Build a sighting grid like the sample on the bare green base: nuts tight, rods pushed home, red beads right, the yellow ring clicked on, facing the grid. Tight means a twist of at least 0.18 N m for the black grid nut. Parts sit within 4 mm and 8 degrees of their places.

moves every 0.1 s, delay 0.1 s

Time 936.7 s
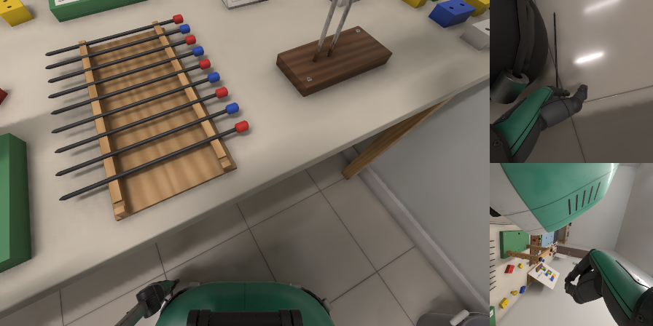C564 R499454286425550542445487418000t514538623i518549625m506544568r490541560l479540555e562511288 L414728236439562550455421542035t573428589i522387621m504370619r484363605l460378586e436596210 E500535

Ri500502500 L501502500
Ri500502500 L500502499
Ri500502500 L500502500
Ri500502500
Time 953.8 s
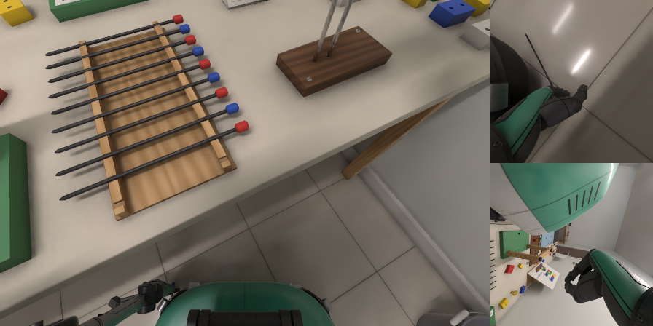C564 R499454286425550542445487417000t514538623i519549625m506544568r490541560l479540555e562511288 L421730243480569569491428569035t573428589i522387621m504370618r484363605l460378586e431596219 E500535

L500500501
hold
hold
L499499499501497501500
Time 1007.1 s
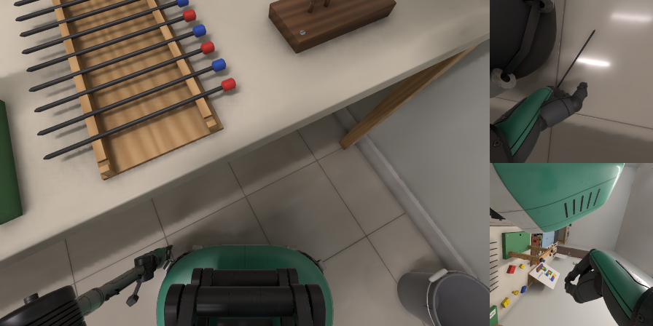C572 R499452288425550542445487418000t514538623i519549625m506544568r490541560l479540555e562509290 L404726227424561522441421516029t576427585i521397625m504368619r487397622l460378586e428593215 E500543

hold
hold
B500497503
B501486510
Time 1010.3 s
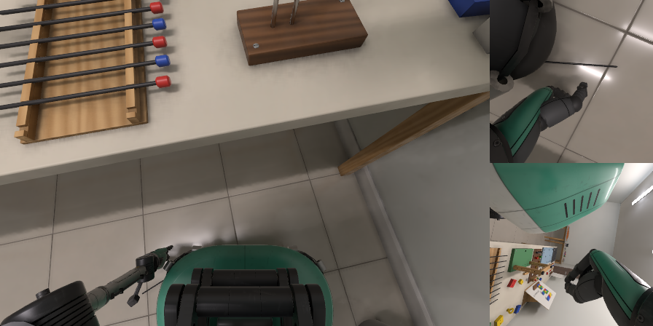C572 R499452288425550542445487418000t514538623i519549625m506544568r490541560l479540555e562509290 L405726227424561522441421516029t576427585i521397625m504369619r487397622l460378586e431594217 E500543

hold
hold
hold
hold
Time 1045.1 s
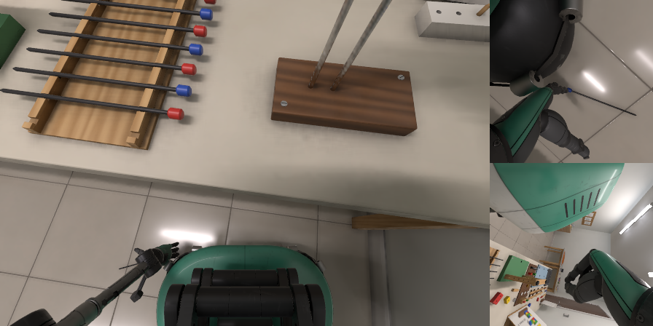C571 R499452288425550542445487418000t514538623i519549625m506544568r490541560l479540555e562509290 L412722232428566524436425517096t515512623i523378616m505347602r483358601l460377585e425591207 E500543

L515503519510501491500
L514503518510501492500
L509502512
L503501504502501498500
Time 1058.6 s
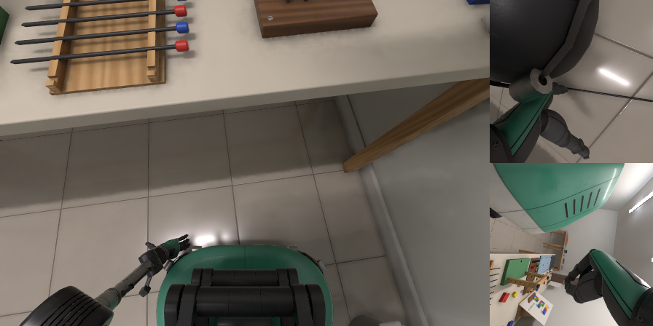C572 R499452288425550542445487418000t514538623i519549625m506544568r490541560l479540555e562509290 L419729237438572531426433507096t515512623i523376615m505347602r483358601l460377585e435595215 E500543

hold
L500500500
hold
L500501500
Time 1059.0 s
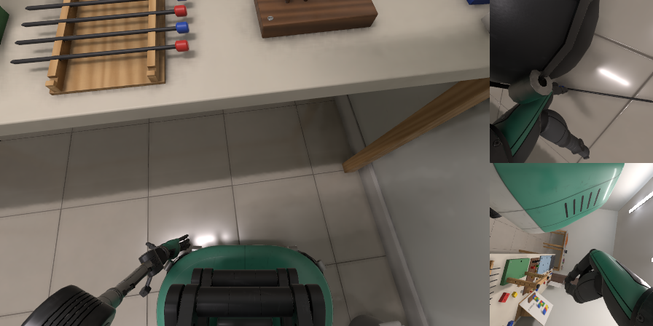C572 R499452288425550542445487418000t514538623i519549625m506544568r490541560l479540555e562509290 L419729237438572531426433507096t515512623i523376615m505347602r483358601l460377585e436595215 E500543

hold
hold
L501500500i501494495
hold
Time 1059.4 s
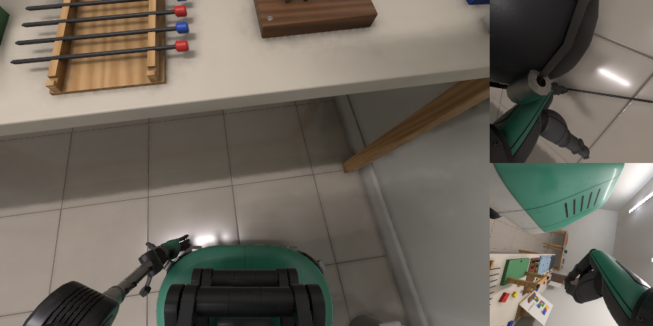C571 R499452288425550542445487418000t514538623i519549625m506544568r490541560l479540555e562509290 L419730237438572531426433507096t515512623i523377616m505347602r483358601l460377585e437595217 E500543

hold
Li501494495
Li501494495
Lm500506507
Li501494495
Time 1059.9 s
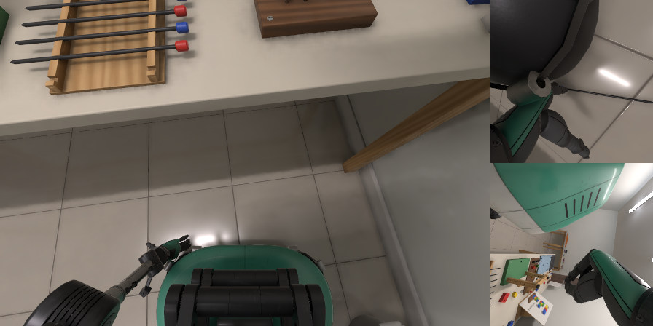C571 R499452288425550542445487418000t514538623i519549625m506544568r490541560l479540555e562509290 L419730237438572531426434507096t515512623i524375615m505347602r483358601l460377585e437595218 E500543

hold
Lm500504503
L499499501i500494495m499502502
Lm499502501
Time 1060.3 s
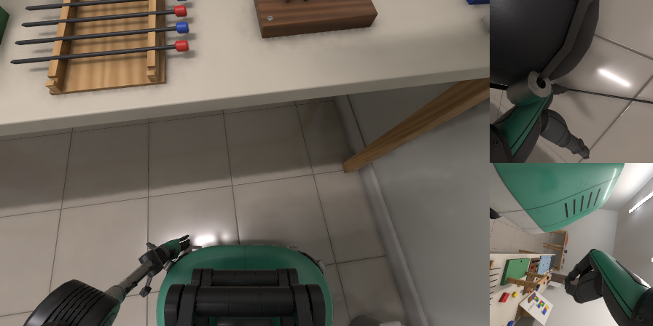C571 R499452288425550542445487418000t514538623i519549625m506544568r490541560l479540555e562509290 L419730237439573531425434507096t515512623i524375614m504350606r483358601l460377585e437595218 E500543

Li500494495m499504503
Li500494495m500504503
Lm501506505
Li500494495m503507506
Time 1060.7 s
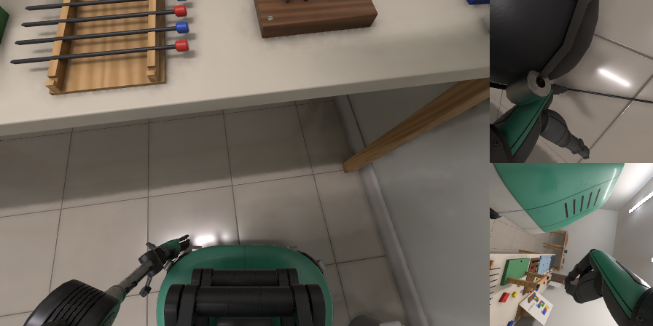C572 R499452288425550542445487418000t514538623i519549625m506544568r490541560l479540555e562509290 L419730237438572531426434507096t515512623i523374613m503352607r483358601l460377585e438595218 E500543

Li500494495m504508507
Li500494495m506507507
hold
Ri499501500 Lm507506506
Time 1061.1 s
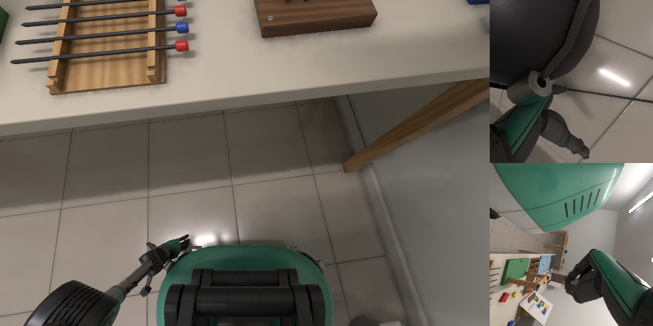C571 R499452288425550542445487418000t514538623i519549625m506544568r490541560l479540555e562509290 L419730237438572531426434507096t515512623i524374613m504354609r483358601l460377585e438595218 E500543

Li498494495m507505504
Li497494495m507504503
Ri500502500 L499498500i495494495m507502500
Ri500502500 Li494494495m507500498
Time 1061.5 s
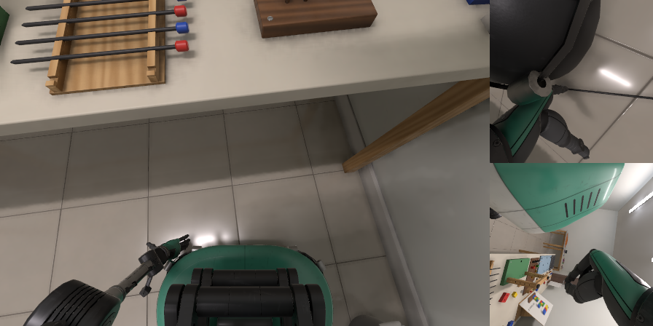C571 R499452288425550542445487418000t514538623i518549625m506544568r490541560l479540555e562509290 L419730237439573531425434507096t515512623i525374614m504354610r483358601l460377585e437595218 E500543

Li493494495m506500498
Ri500502500 L500498500i493494494m504501500
Ri500502500 Lm502505505
Ri500502500 Li499494495m499507508
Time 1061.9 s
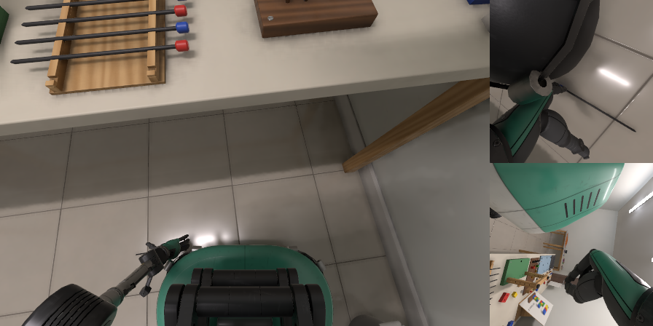C572 R499452288425550542445487418000t514538623i518549625m506544568r490541560l479540555e562509290 L419729237438572531426433507096t515512623i521373613m507349603r483358601l460377585e436595216 E500543

Ri500502500 L500499500i504494495m496505507
Ri500502500 L500498500i508494496m494505507
Ri500502500 Li510494495m495508508
Ri500502500 Li509495495m498510508
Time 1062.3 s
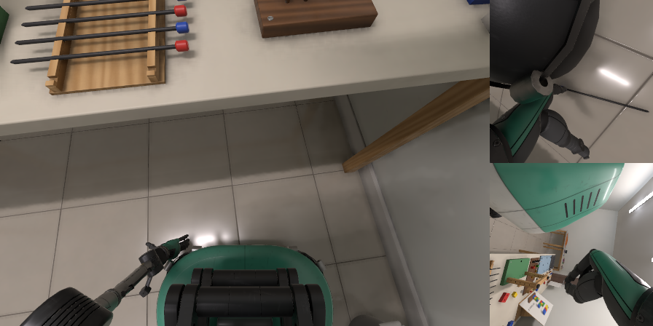C572 R499452288425550542445487418000t514538623i518549625m506544568r490541560l479540555e562509290 L419729237438572531426433507096t515512623i523373613m502352608r483358601l460377585e435595214 E500543

Ri500502500 Li502500499m502500499
Li496502502m503497496
Li493503502m503494495
Li495502501m502497497
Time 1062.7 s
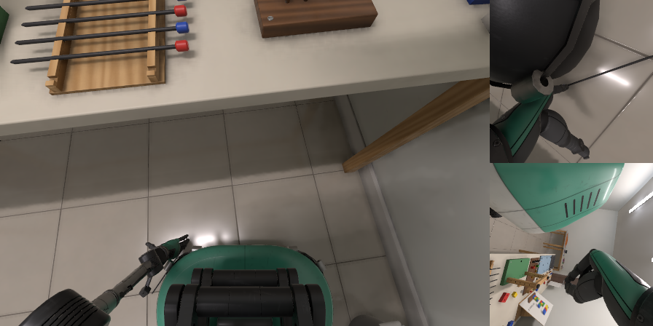C572 R499452288425550542445487418000t514538623i518549625m506544568r490541560l479540555e562509290 L419729237438572531426433507096t515512623i529373613m502356611r483358601l460377585e434594214 E500543

hold
hold
hold
hold
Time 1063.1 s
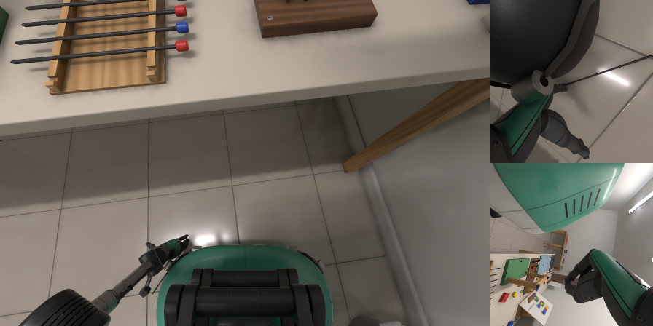C572 R499452288425550542445487418000t514538623i518549625m506544568r490541560l479540555e562509290 L419729237438572531426433507096t515512623i524375614m504353609r483358601l460377585e434594214 E500543

hold
hold
hold
hold
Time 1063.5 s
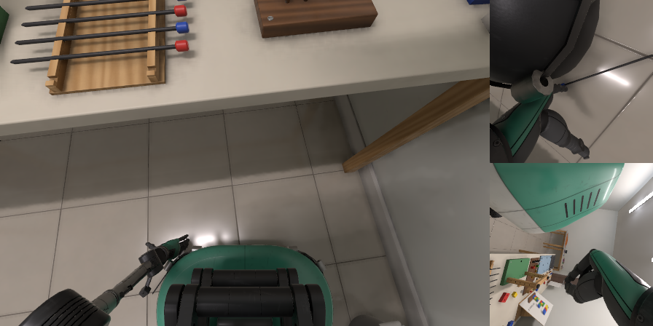C572 R499452288425550542445487418000t514538623i518549625m506544568r490541560l479540555e562509290 L419729237438572531426433507096t515512623i524375614m504353608r483358601l460377585e434594214 E500543

hold
Ri500503500
Ri500503500
L500499500
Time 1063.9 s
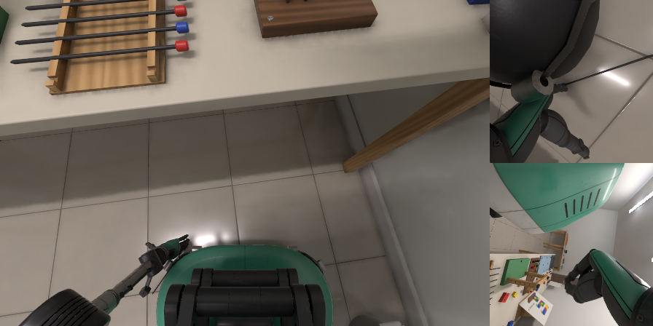C572 R499452288425550542445487418000t514538623i518549625m506544568r490541560l479540555e562509290 L419729237438572531426433507096t515512623i524375614m504353608r483358601l460377585e434594214 E500543

Ri500502500
L500498499
L500498500
hold
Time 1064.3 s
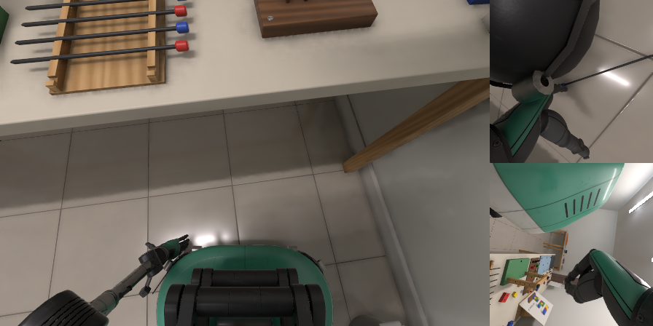C572 R499452288425550542445487418000t514538623i518549625m506544568r490541560l479540555e562509290 L419728237438572531426433507096t515512623i524375614m504353608r483358601l460377585e433594213 E500543

L500499501
L500498500
hold
hold
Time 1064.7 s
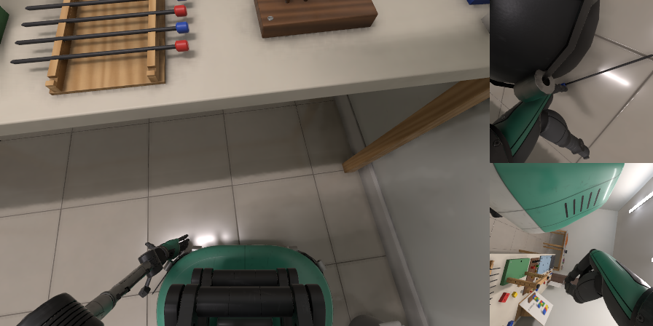C572 R499452288425550542445487418000t514538623i519549625m506544568r490541560l479540555e562509290 L419728237438572531426433507096t515512623i524375614m504353608r483358601l460377585e432594212 E500543

hold
E502500
E514497
E539492
E571485
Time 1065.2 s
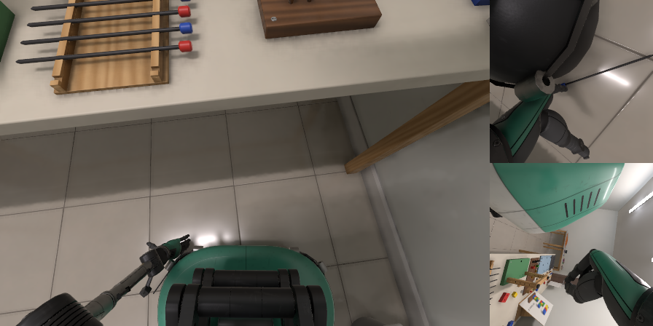C571 R500452288425550544443487419000t514538623i519549625m506544568r490541560l479540555e564509289 L419728239438572532426433509096t515512623i524375614m504353608r483358601l460377585e431594213 E501543

E604478
E631471
E651467
E661465
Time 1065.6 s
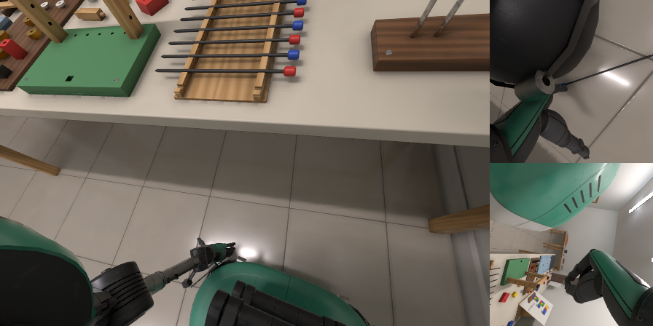C561 R522455283447550568417487445000t514538623i519549625m506544568r490541560l479540555e582512261 L429731267455572553435433535096t515512623i524375614m504353608r483358601l460377585e431597239 E526537

E660466
E649468
Ri500502500 E628472
E600478
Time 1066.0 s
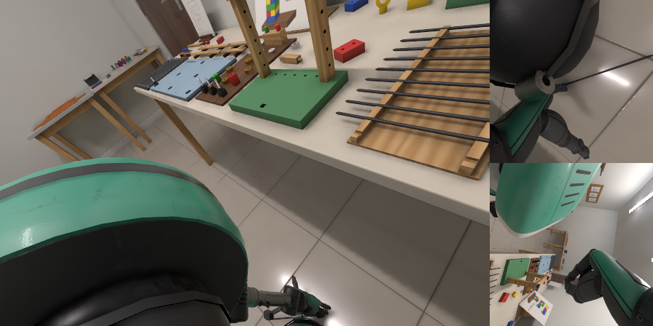C538 R549462259499550586401487506000t514538623i519549625m506544568r490541560l479540555e582519205 L464738302495572569469433567096t515512623i524375614m504353608r483358601l460377585e449604279 E563529

E564486
hold
hold
hold
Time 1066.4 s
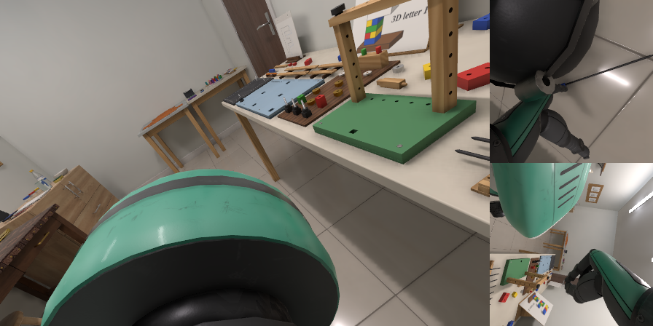C528 R554466243525550583408487536000t514538623i519549625m506544568r490541560l479540555e570523182 L487742310517572567491433574096t515512623i524375614m504353608r483358601l460377585e465608293 E579526

hold
hold
hold
L503488508501500500500
L504477515
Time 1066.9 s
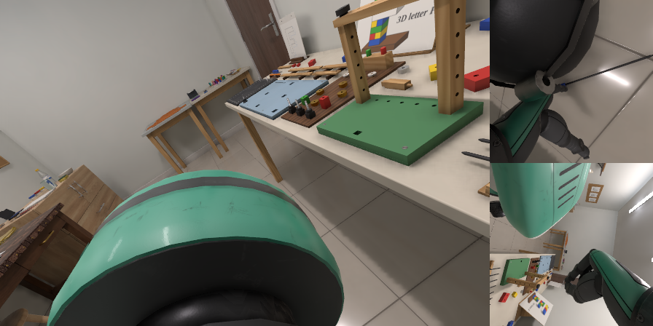C527 R554466243526550582408487537000t514538623i519549625m506544568r490541560l479540555e569523181 L488742311517572567491433574096t515512623i524375614m504353608r483358601l460377585e466608293 E580526

L497477520504502504500
L494484522508504507500
L492488525511505509500
L493490524511506509500
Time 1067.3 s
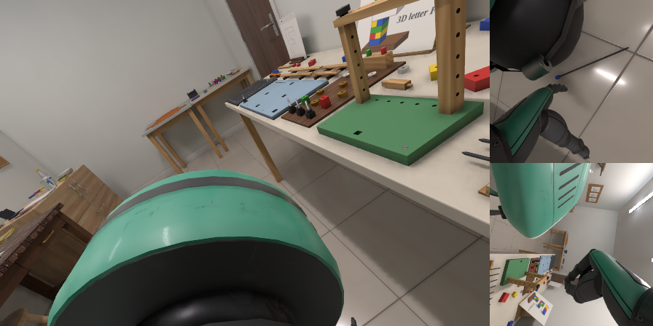C527 R554466243526550583408487537000t514538623i519549625m506544568r490541560l479540555e569523181 L487734319515567572499427568096t515512623i524375614m504353608r483358601l460377585e458603305 E580526

L499494516508510506500
L506497506504515503500
L510499500502518502500
L510499499501519502500
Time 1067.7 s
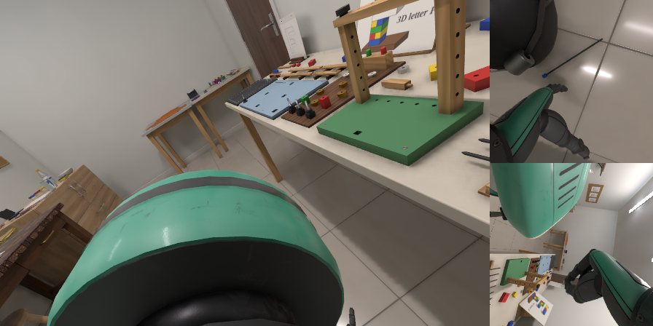C527 R554466243526550582408487537000t514538623i519549625m506544568r490541560l479540555e569523181 L487731325523562575515421560096t515512623i524375614m504353608r483358601l460377585e459602308 E580526

L510500498500519501500
L510500497500518501500
L510500496500518501500
L509499496501519502500
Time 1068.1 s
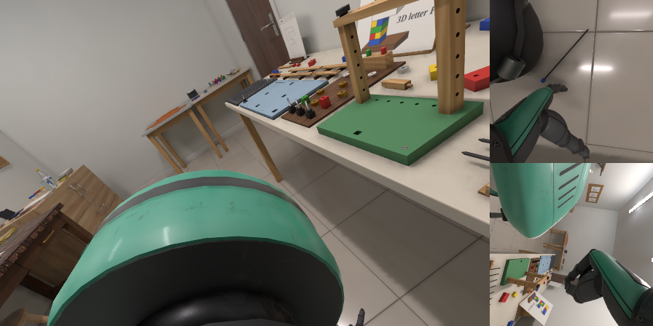C527 R554466243526550582408487537000t514538623i519549625m506544568r490541560l479540555e569523181 L492731323541562567531421553096t515512623i524375614m504353608r483358601l460377585e461602310 E580526

L509500496501519501500
L509500495500518501500
L508500494500518502500
L508500493500519502500
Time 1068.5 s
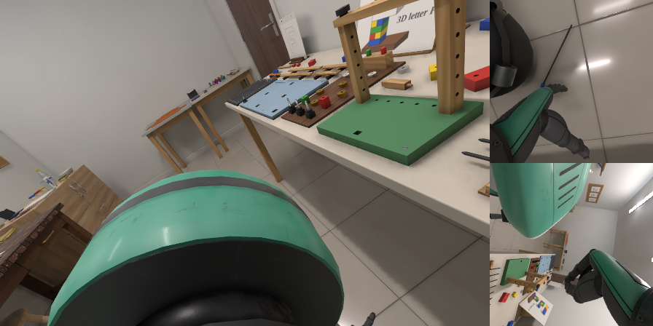C527 R554466243526550582408487537000t514538623i519549625m506544568r490541560l479540555e569523181 L496731321556562554546422542096t515512623i524375614m504353608r483358601l460377585e463602311 E580526

L507500493501519501500
L506500493501518501500
L507500492500518501500
L507500492500519501500
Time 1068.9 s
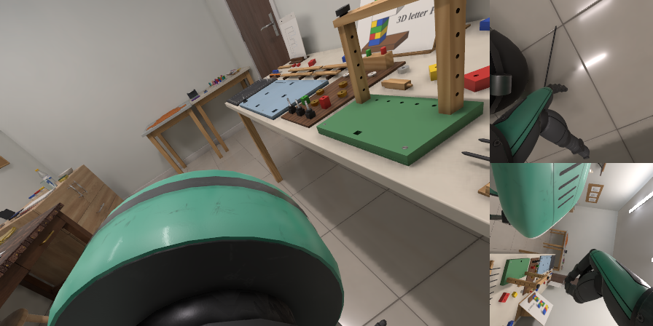C527 R554466243526550582408487537000t514538623i519549625m506544568r490541560l479540555e569523181 L500732317567563539557423528096t515512623i524375614m504353608r483358601l460377585e465601312 E580526

L505500491501519502500
L504500491501519502500
L504500491500518501500
L503500491500518501500
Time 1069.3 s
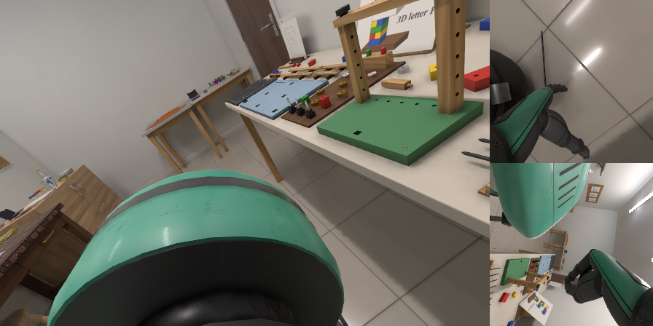C527 R554466243526550582408487537000t514538623i519549625m506544568r490541560l479540555e569523181 L502732313574565520564424511096t515512623i524375614m504353608r483358601l460377585e467601314 E580526

L503500491500518501500
L502501491501519502500
L501501490501519502500
L501500490500519501500
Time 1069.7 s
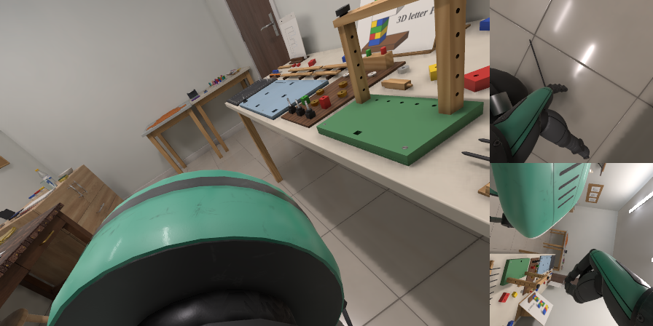C527 R554466243526550582408487537000t514538623i519549625m506544568r490541560l479540555e569523181 L503732308575566500566425493096t515512623i524375614m504353608r483358601l460377585e469600315 E580526

L500500490500518501500
L500501490501518502500
L500501489501519502500
L499500490500519501500
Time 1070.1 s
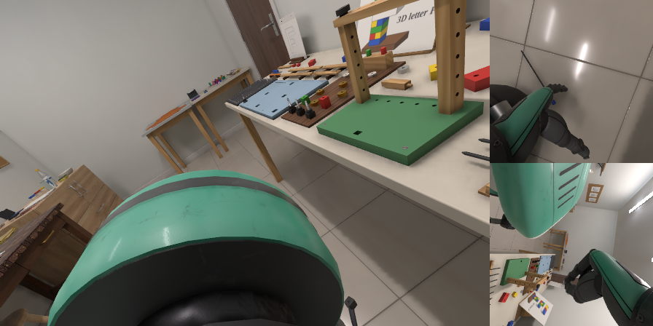C527 R554466243526550582408487537000t514538623i519549625m506544568r490541560l479540555e569523181 L503733303571567481563426475096t515512623i524375614m504353608r483358601l460377585e472600316 E580526

L497500490500518501500
L497500491501517501500
L498500494500511501500
L499500498
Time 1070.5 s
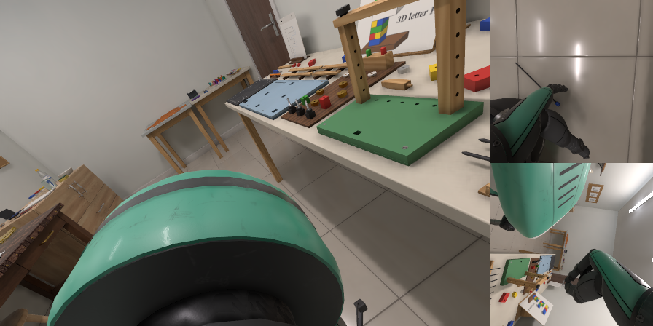C527 R554466243526550582408487537000t514538623i519549625m506544568r490541560l479540555e569523181 L502733299564569465556427460096t515512623i524375614m504353608r483358601l460377585e475600316 E580526

L500500500500501500500
hold
L500500500
hold
Li499506504m500501501r501507506l502503504
Li498509506r502514512l504504505
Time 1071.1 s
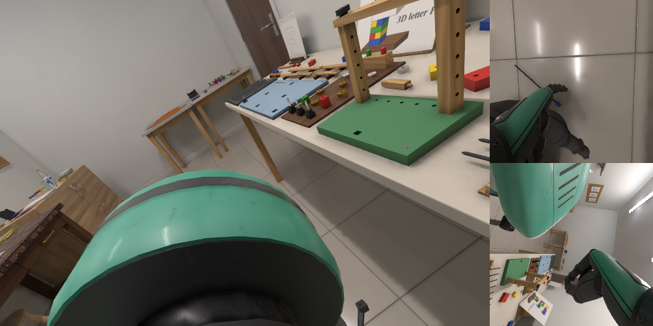C527 R554466243526550582408487537000t514538623i519549625m506544568r490541560l479540555e569523181 L502733299563569463555427459096t515512623i524375614m504353608r483358601l460377585e476600316 E580526

Li499516508r503515512l505504505
Li499517507r502515510l501504505
Li500517506r501516509l499506506
Li499517504r501517508l499507506
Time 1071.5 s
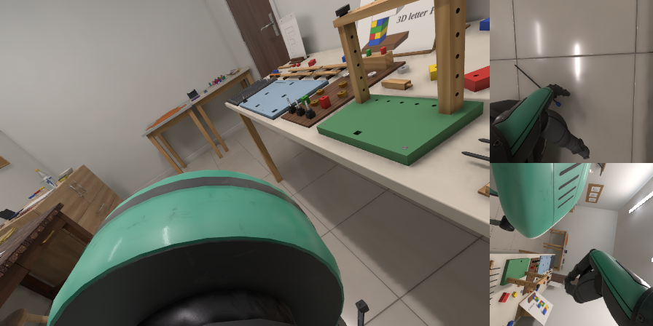C527 R554466243526550582408487537000t514538623i519549625m506544568r490541560l479540555e569523181 L502733299563569463555427459096t515512623i522390622m504354609r486374614l464382591e476600316 E580526

Li499518503r501516506l501510508
Li499514502r501511503l502509507
Li500511500r500508501l501508505
Li500507499r500507500l502510505
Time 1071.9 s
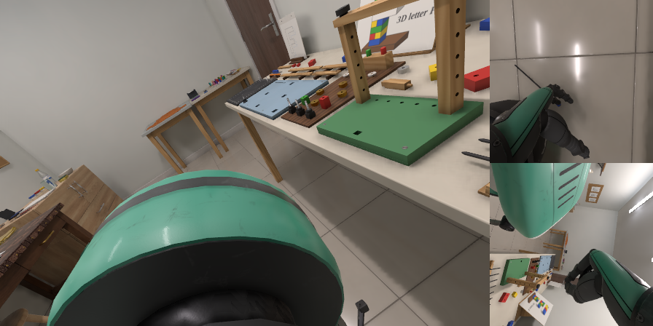C527 R554466243526550582408487537000t514538623i519549625m506544568r490541560l479540555e569523181 L502733299563569463555427459096t515512623i521411626m504354609r487394622l464392600e476600316 E580526

Li500505499r500507500l502510505
Li500503499r501507500l501506503
Lr501506500l501506503
Ri499501500 Ll501506503 E499501
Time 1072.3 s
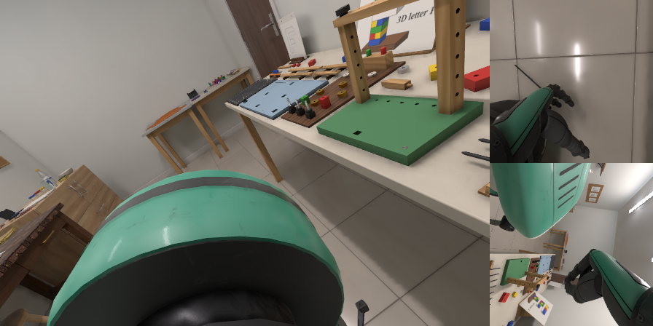C527 R554466243526550582408487537000t514538623i519549625m506544568r490541560l479540555e569523181 L502733299563569463555427459096t515512623i521418625m504354609r487402622l466403606e476600316 E580526

Ll501506502 E484506
Ll501506502 E455514
Ri500502500 E420525
Ri500502500 Ll500503501 E388536
